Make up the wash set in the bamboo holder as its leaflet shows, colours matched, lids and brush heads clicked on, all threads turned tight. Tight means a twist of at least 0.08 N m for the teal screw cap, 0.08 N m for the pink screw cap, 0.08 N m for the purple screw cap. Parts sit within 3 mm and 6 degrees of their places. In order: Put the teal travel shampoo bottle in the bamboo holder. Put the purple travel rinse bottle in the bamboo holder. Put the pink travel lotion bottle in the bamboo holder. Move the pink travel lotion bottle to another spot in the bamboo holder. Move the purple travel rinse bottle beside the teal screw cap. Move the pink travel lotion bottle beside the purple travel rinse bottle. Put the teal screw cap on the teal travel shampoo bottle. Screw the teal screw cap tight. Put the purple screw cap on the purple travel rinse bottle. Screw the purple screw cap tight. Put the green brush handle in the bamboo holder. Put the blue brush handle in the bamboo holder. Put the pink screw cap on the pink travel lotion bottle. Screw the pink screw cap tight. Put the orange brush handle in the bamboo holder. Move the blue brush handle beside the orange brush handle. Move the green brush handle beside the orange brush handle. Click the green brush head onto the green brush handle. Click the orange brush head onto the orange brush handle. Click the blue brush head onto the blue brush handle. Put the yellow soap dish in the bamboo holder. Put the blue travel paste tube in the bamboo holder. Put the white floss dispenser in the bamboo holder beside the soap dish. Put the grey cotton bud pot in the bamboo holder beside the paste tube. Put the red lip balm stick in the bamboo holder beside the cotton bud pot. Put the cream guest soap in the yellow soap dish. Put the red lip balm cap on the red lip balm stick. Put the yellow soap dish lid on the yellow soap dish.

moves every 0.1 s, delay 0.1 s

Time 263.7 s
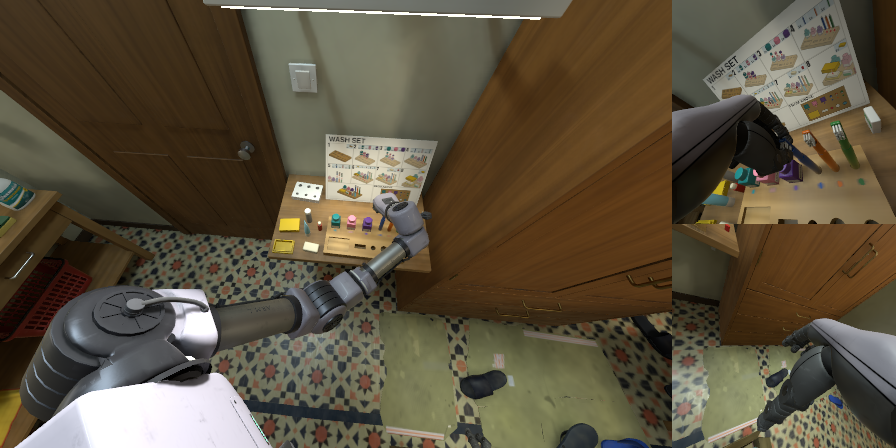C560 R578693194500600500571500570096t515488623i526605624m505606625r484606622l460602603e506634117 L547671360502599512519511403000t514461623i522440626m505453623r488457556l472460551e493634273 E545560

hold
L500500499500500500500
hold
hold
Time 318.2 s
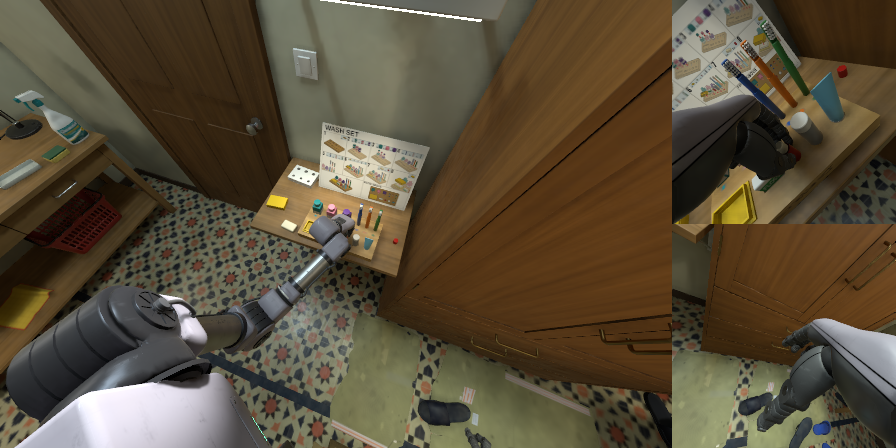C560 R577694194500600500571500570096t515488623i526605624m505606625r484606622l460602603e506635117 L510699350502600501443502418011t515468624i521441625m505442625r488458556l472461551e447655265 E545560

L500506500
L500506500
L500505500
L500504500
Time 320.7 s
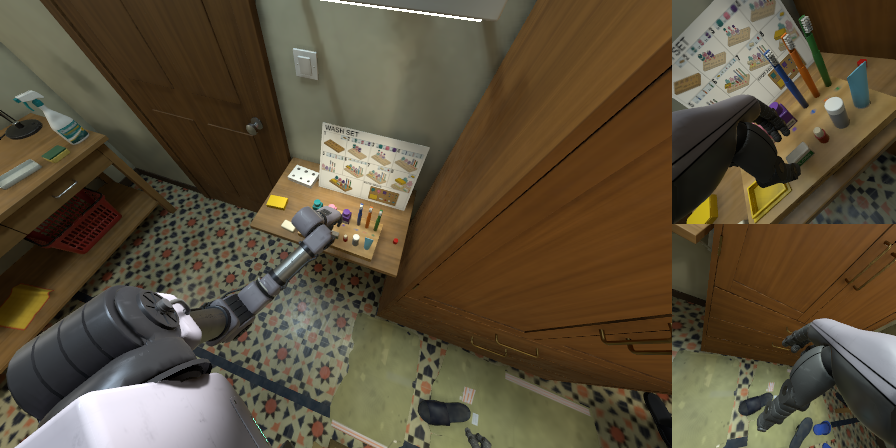C560 R577694194500600500571500570096t515488623i526605624m505606625r484606622l460602603e506635117 L494692355502600501446501416046t515483624i523422625m505423625r489460566l473463559e433654270 E545560

L439508519500496500500
L439510519500497500500
L439511519500497501500
L444511517500497501500
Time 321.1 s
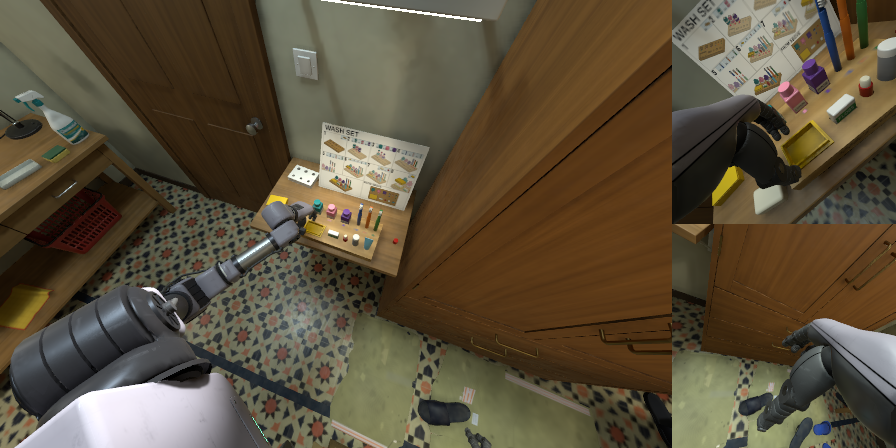C560 R577694194500600500571500570096t515488623i526605624m505606625r484606622l460602603e506635117 L468695363501600500450501413049t515485624i523421625m505421625r489460566l473463559e406645278 E545560

L453512514500497500500
L468514510500498500500
L481514506
L493510502500499500500
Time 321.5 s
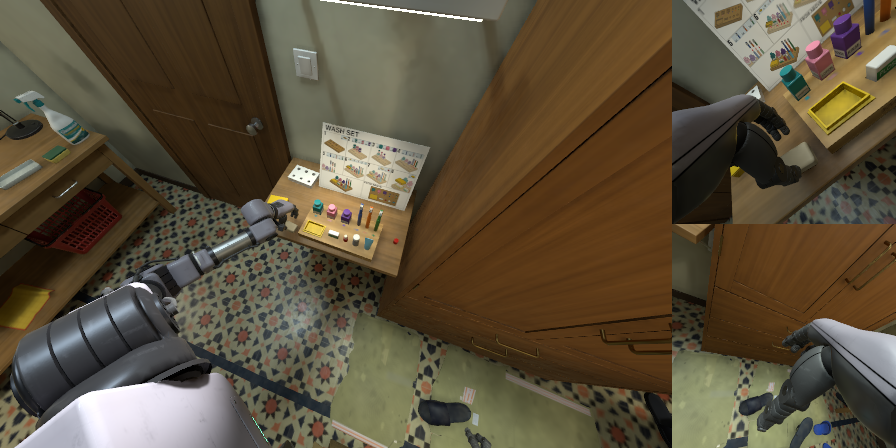C560 R577694194500600500571500570096t515488623i526605624m505606625r484606622l460602603e506635117 L451701368500600500453500412049t515485624i523421625m505421625r489460566l473463559e392634283 E545560

L497505501
hold
hold
L500500500
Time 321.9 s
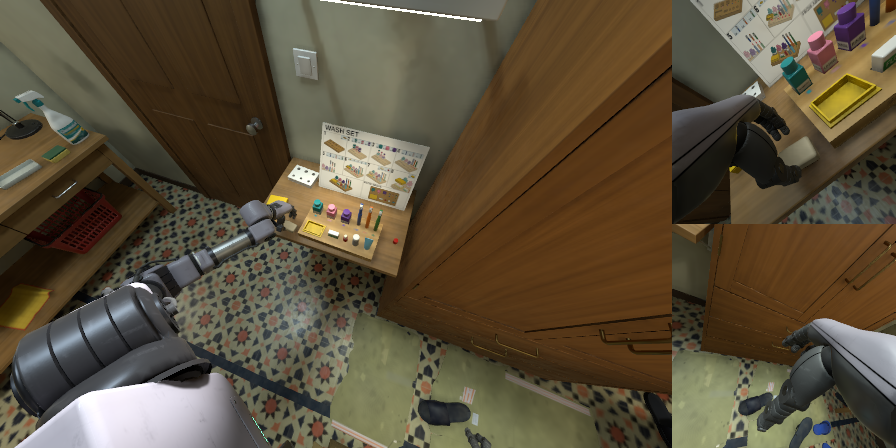C560 R577694194500600500571500570096t515488623i526605624m505606625r484606622l460602603e506635117 L450702369500600500454500411049t515485624i523421625m505421625r489460566l473463559e392635283 E545560

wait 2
L500506500500500501500
L501511500
L501513499
L500511499t500498500i500502500m500502500
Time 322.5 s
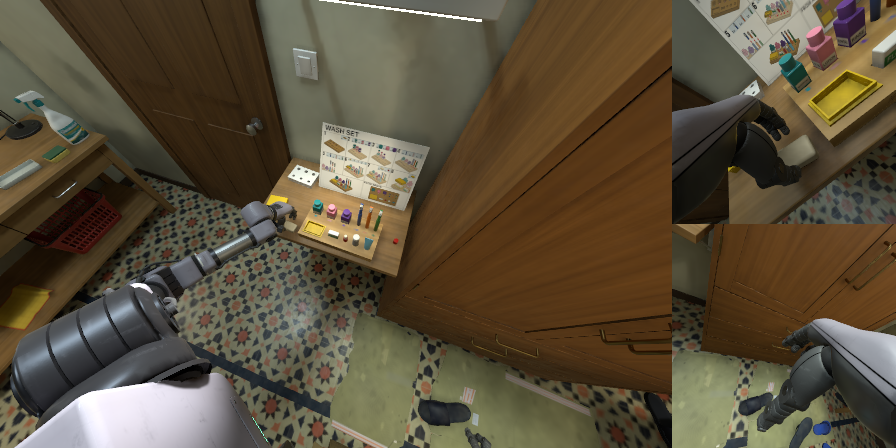C560 R577694194500600500571500570096t515488623i526605624m505606625r484606622l460602603e506635117 L450705369500600500454500411049t515485624i523421625m505421625r489460566l473463559e394636282 E545560

L499508500t500494500i500505500m500505500
L500505500t500495500m500505500
Lt500496500i500505500m500505500
Lt500496500i500505500m500505500
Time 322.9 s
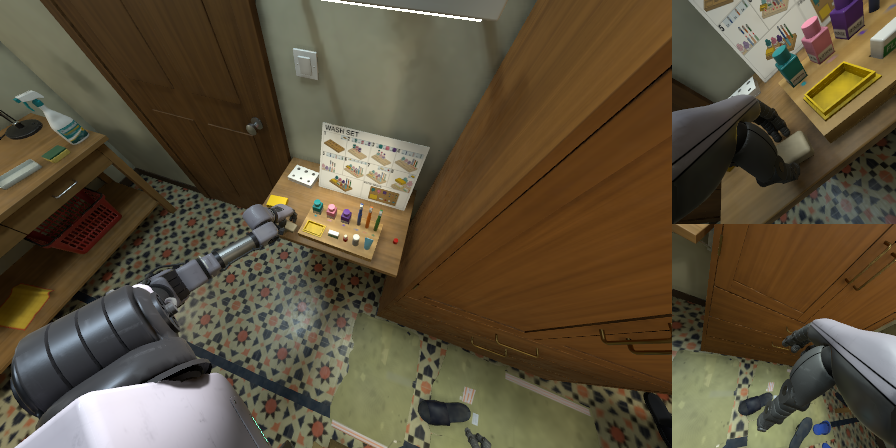C560 R577694194500600500571500570096t515488623i526605624m505606625r484606622l460602603e506635117 L450708369500600500454500411040t515480624i523425625m505425625r489460566l473463559e396638281 E545560

Li500505500m500505500
Lt500501500i500502500m500501500
Lt500496499m500502499
Lt501491498i500503499m500503498r500499498l500500498
Lt501487498i500505499m500505498r500500497
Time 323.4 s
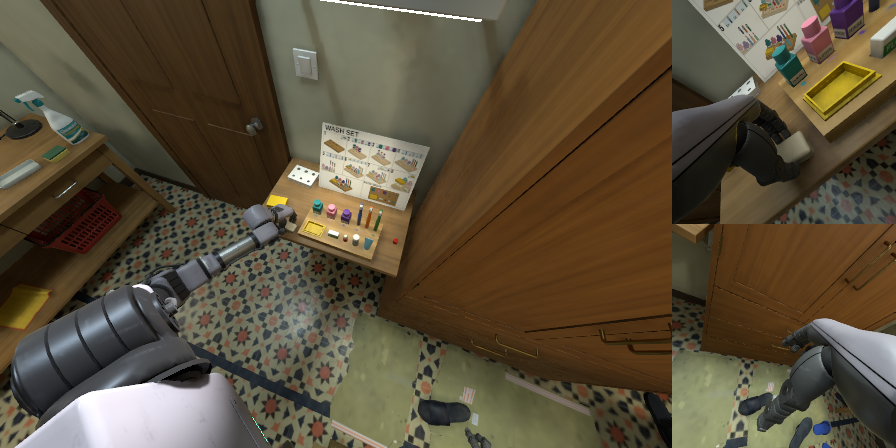C560 R577694194500600500571500570096t515488623i526605624m505606625r484606622l460602603e506635117 L450708369500600500454500411036t515480624i523429626m505429626r489460566l473463559e396638281 E545560

Lt501489498r500500497l500500497
L500498501t501489498i500506499m500506499r500500497
L501489500r500500497l500500498
L502478499r500500497l500500498
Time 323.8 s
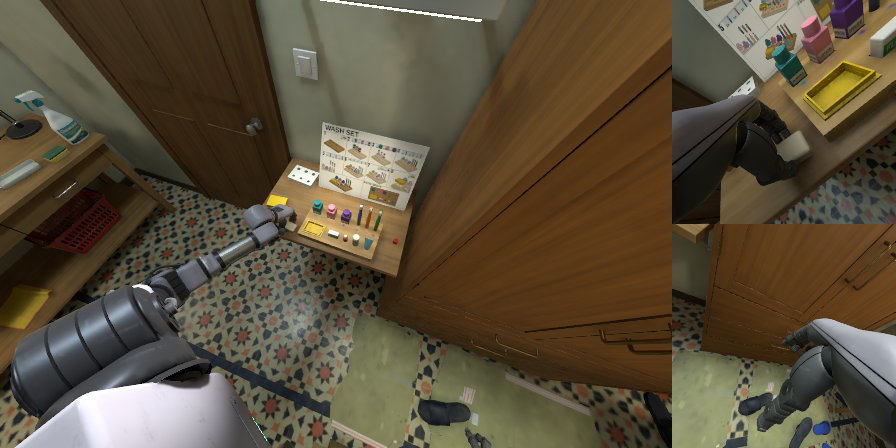C560 R577694194500600500571500570096t515488623i526605624m505606625r484606622l460602603e506635117 L450708369500600500454500411034t515478624i523429625m505429625r489460562l473462556e396638281 E545560

L510466498500498500500
L521461496500496500500r500499497l500499498
L538468493500496500500
L549482491500496500500
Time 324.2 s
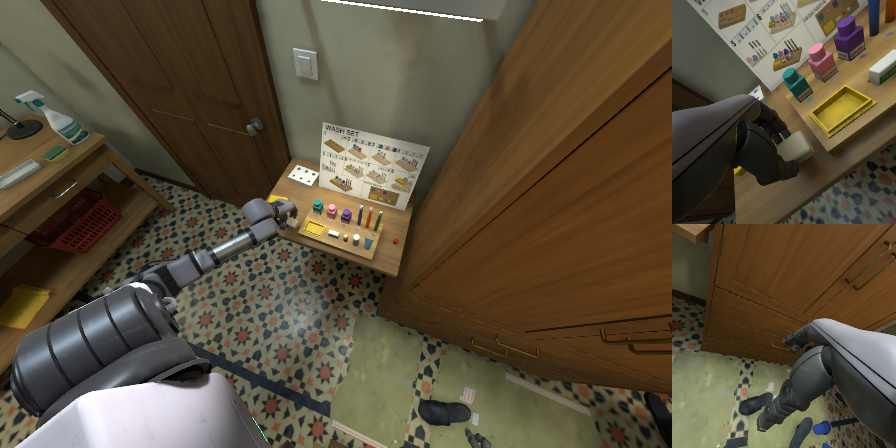C560 R577694194500600500571500570096t515488623i526605624m505606625r484606622l460602603e506635117 L454696368500600500456500410034t515478624i523429625m505429625r489460559l473462554e392634283 E545560

L551496490499496500500t500489498r500499499l500499498
L544504491500497500500
L529509494500498500500
L515511497t501489498r500499499l500499499
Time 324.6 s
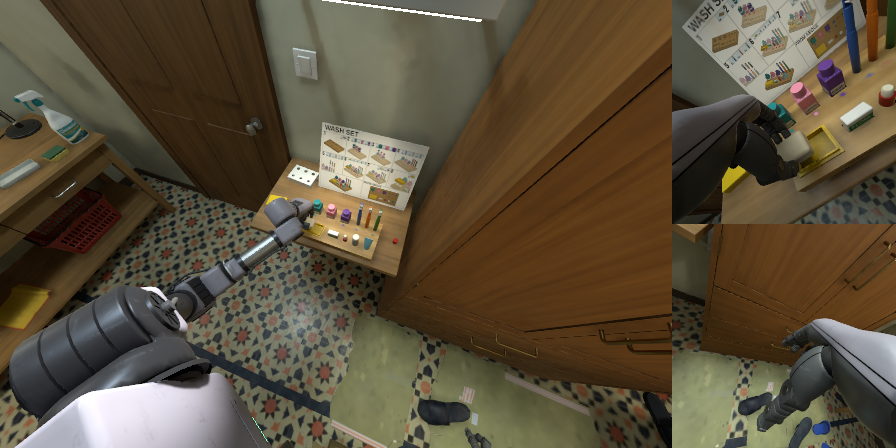C560 R577694194500600500571500570096t515488623i526605624m505606625r484606622l460602603e505635117 L473692364500600500461500408034t515478624i523429625m505429625r488458557l472461552e412647278 E545560

L506509499
L503505500
hold
hold
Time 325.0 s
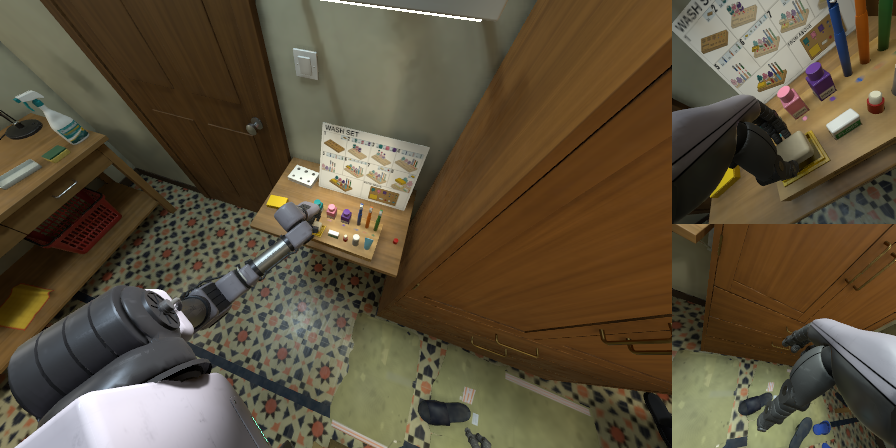C560 R577694194500600500571500570096t515488623i526605624m505606625r484606622l460602603e506635117 L477696363500600500462500407034t515478624i523429625m505429625r488457556l472460551e418650276 E545560

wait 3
L500501500
L499503500501501501500
L499505500501502501500
L500506500
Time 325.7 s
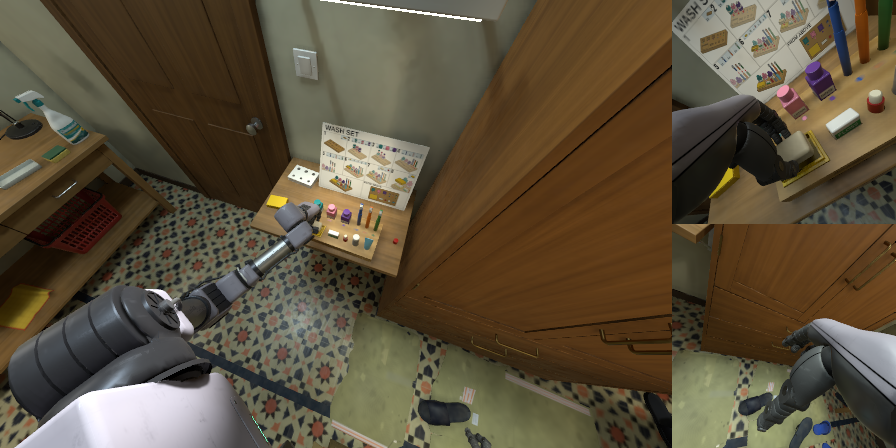C560 R577694194500600500571500570096t515488623i526605624m505606625r484606622l460602603e506635117 L477696363499600500462500408034t515478624i523429625m505429625r488457556l472460551e418650276 E545560

L500506500
L500506500
L500506500
L500506500
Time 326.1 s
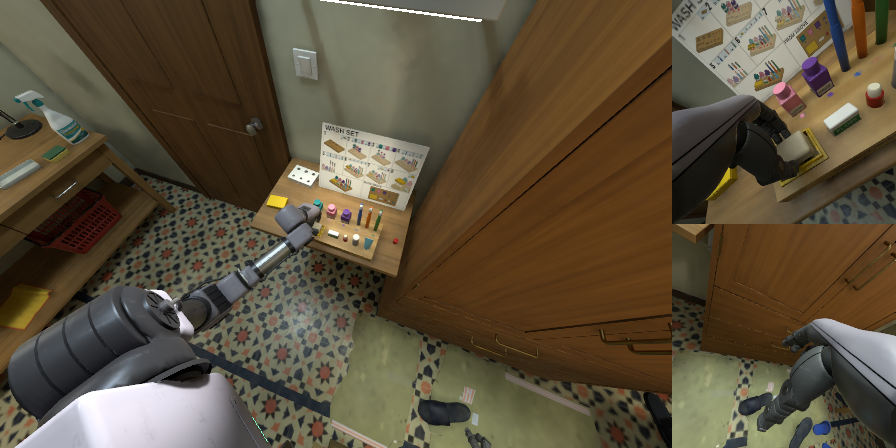C560 R577694194500600500571500570096t515488623i526605624m505606625r484606622l460602603e506635117 L477699363499600501461500408034t515478624i523429625m505429625r488457556l472460551e419650275 E545560

L500505501
hold
hold
L500500500
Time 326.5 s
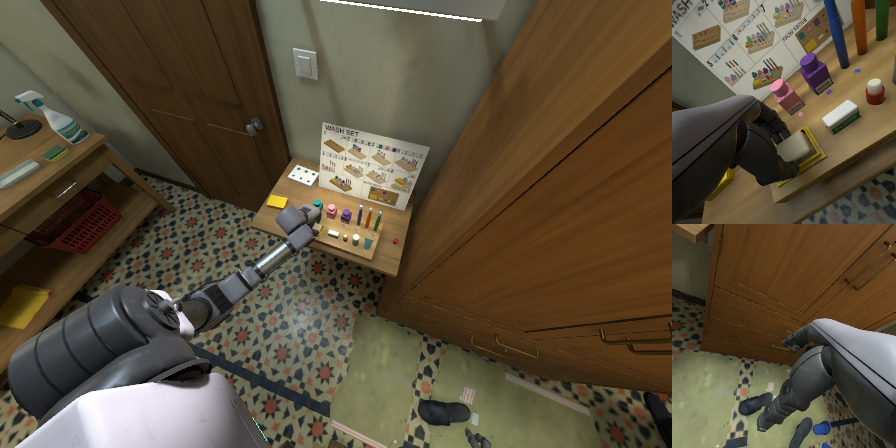C560 R577694194500600500571500570096t515488623i526605624m505606625r484606622l460602603e506635117 L477701364499600501460500408034t515478624i523430625m505429625r488457556l472460551e420650275 E545560

hold
hold
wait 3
L500500499
Lt501491499i500504500m500504499
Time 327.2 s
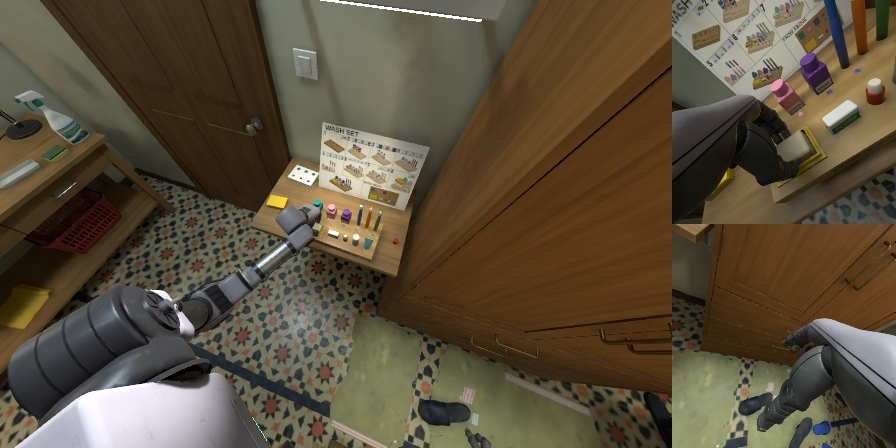C560 R577694194500600500571500570096t515488623i526605624m505606625r484606622l460602603e506635117 L477701364499600501461500408034t515478624i523430625m505429625r488457556l472460551e420650275 E545560

Lt500497500i500501500m500501500
Lt500501500i500500499m500499500
Li500499500
Li500499500m500499500
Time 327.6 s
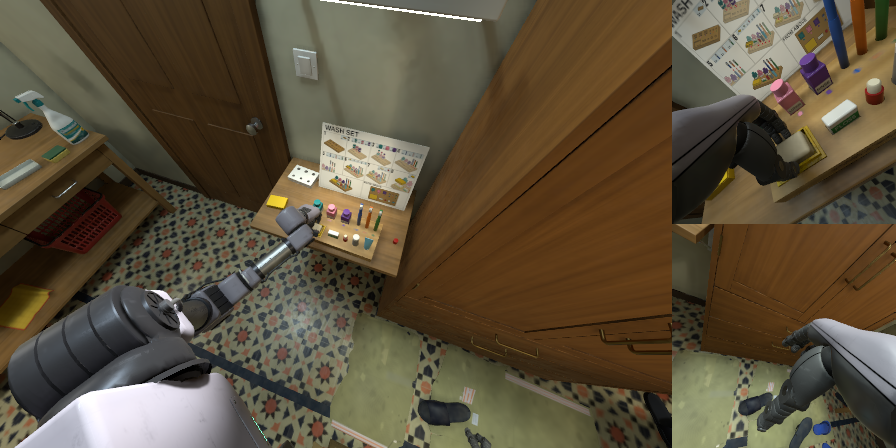C560 R577694194500600500571500570096t515488623i526605624m505606625r484606622l460602603e506635117 L477701363499600501461500408036t515480625i523429625m505429625r488457556l472460551e420650275 E545560

Lt500501500i500499500m500499500
Lt500503500i500497500m500496500
Lt500505500i500496500m500494500
Lt500503500m500494500
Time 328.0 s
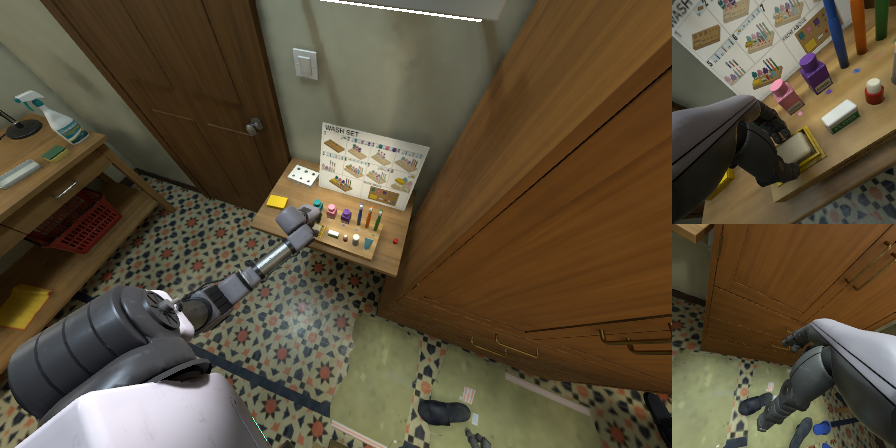C560 R577694194500600500571500570096t515488623i526605624m505606625r484606622l460602603e506635117 L477701363499600501461500408041t515482624i523426625m505426625r488457556l472460551e420650275 E545560

Lt500501500i500498500m500497500r500502504l500501503
Lm500500499r500501505l500501504
L500498500t500497500i500502500m500502500r500502509l501502508
L500487499t500494500i500505500m500505500r500501507
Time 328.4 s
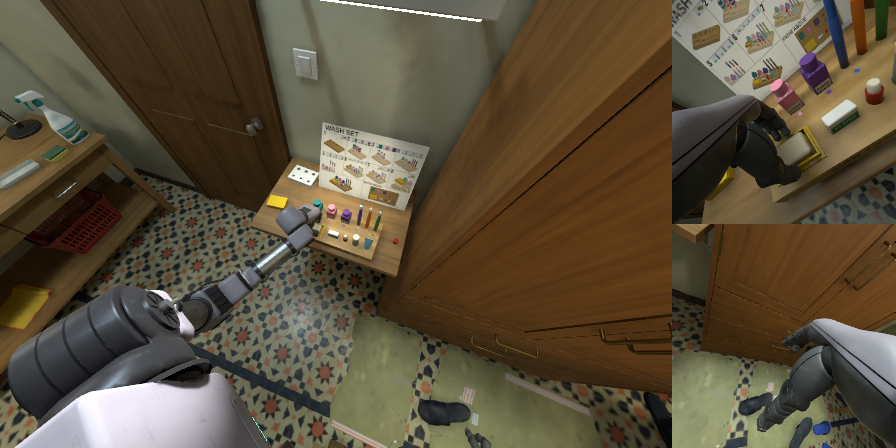C560 R577694194500600500571500570096t515488623i526605624m505606625r484606622l460602603e506635117 L477701363499600501461500408046t515484624i523424625m505422625r488459560l473461554e420650275 E545560

L501473499500502500500i500505500
L505456497500506500500t500495500i500505500m500505500
L511446493500509500500t500499500i500501500m500501500
L524447486500510500500t501495499i500503499m500502499r500500499l500500499
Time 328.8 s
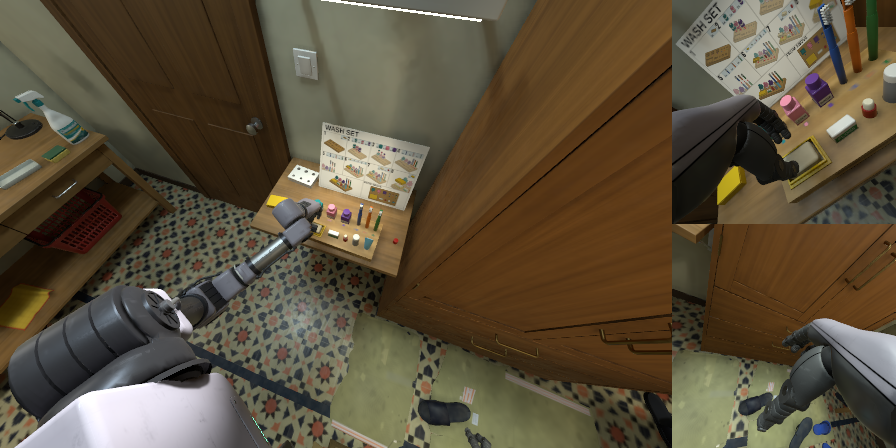C560 R577694194500600500571500570096t515488623i526605624m505606625r484606622l460602603e506635117 L478687362499600501456501410034t515478624i523430625m505428625r489460566l473462559e416649277 E545560

L537454478499511499500t500499500i500501500m500501500r500501500l500500501
L549471471499511499500t500499500r500500501l500500501
L556485468499512500500t500496499i500502500m500502500r500500499l500500499
L561496470499511500500t500499500i500499500m500501500r500499500l500500499
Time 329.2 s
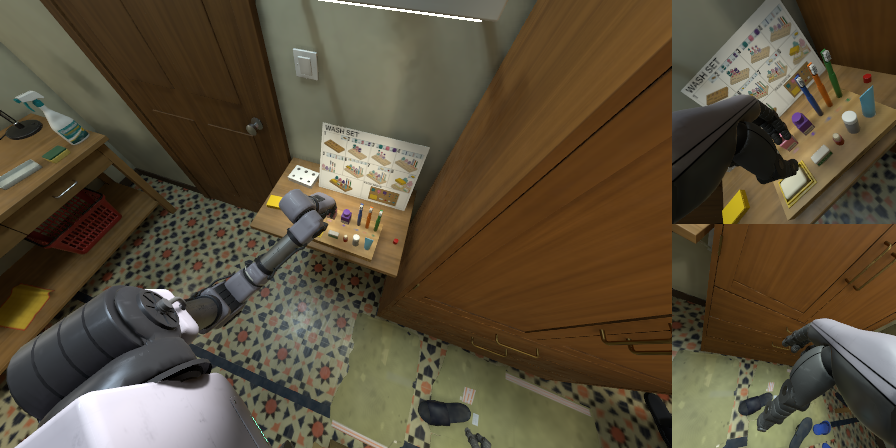C560 R577694194500600500571500570096t515488623i526605624m505606625r484606622l460602603e506635117 L494672353500600501443501418031t515476624i522431625m505429625r489460566l473462560e426651277 E545560

L563499477499511500500t500501500i500499500m500501500
L565499487500511500500r500500501l500500501
L566499495500511500500
L567500502500511500500
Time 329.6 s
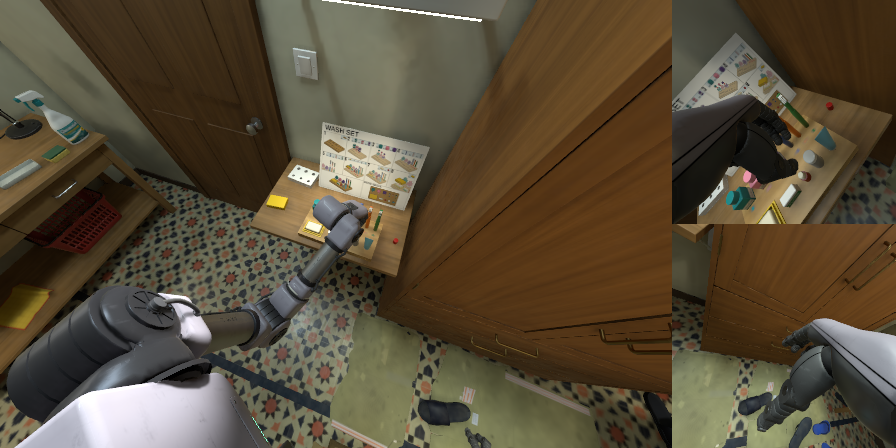C560 R577694194500600500571500570096t515488623i526605624m505606625r484606622l460602603e505635117 L520671345500600501431500428030t515476624i522431625m505430625r489460566l473462559e457653267 E545560

L567501507500511500500
L564508511500511499500
L559518513500511499500
L550535511500511499500
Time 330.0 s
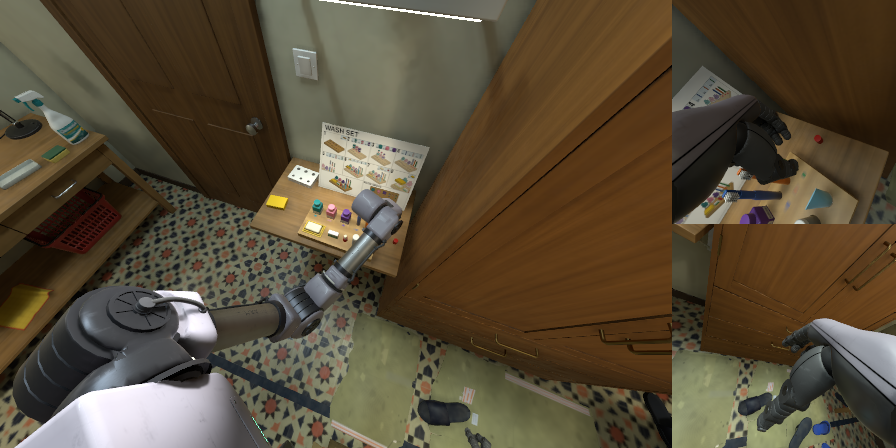C560 R577694194500600500571500570096t515488623i526605624m505606625r484606622l460602603e505635117 L547673348500600500420500440031t515476624i522431625m505430625r489460566l473462560e478644271 E545560

L539548509501511499500
L523556505501510499500
L510553503500508499500
L502544502500505499500
